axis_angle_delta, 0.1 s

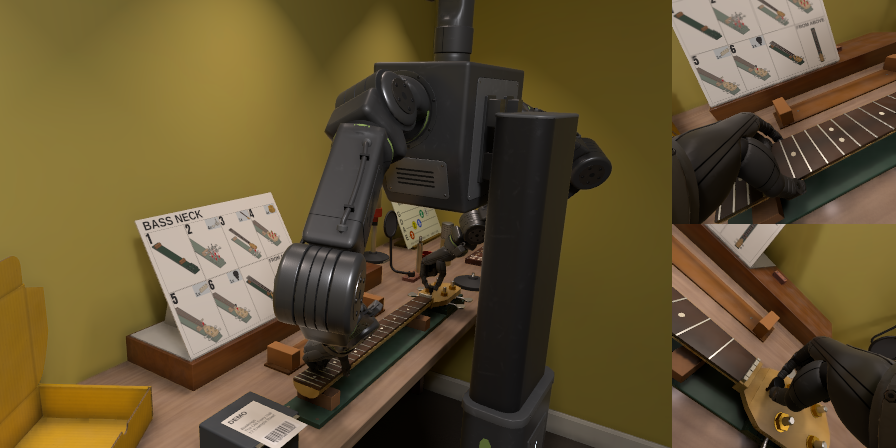R 218 -356 29, 0 0 -100, 100 4 0, 5, tips 13 28 104, 14 52 105, 6 37 53, -8 34 48, -18 34 44. L 197 127 5, 2 -44 -90, -100 -5 0, 34, tips 12 -8 105, 12 -71 105, 5 -38 53, -8 -36 47, -18 -35 43. Base. Camera -350 892 525, 56 -79 -24, -81 -59 3

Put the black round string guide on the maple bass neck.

right position: 0.0 0.0 -0.5; gripper: 0.0; thumb: 0.1 1.2 -0.4; index: 0.1 -1.1 -0.4; middle: 0.0 0.0 0.0; ring: 0.0 0.0 0.0; little: 0.0 0.0 0.0
left position: 0.0 0.0 0.1; rotation: -0.47 0.67 -0.58 0.1; gripper: 1.9; thumb: 0.1 -1.4 -0.1; index: 0.1 1.5 -0.1; middle: 0.0 0.0 0.0; ring: 0.0 0.0 0.0; little: 0.0 0.0 0.0
base: 0.0 0.0 0.0
